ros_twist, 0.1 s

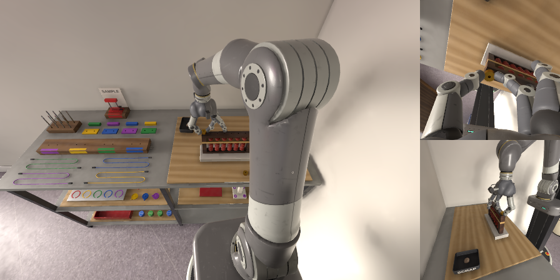R 563 90 213, 0 0 -100, 20 -98 0, 19, tips 0 -23 176, 30 95 176, 0 19 177, -30 97 176. Base. Camera 17 145 773, 65 -10 -76, -15 -99 0

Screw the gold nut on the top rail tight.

twist: {linear: {x: -0.005, y: -0.002, z: -0.001}, angular: {x: -0.03, y: 0.02, z: -1.86}}
gripper: {position: 0.004}
thumb: {thumb_x: 0.000, thumb_y: 0.000, thumb_z: 0.000}
index: {index_x: 0.000, index_y: 0.000, index_z: 0.000}
middle: {middle_x: 0.000, middle_y: 0.000, middle_z: 0.000}
ring: {ring_x: 0.000, ring_y: 0.000, ring_z: 0.000}
cmd_vel: {linear: {x: 0.000, y: 0.000}, angular: {z: 0.00}}
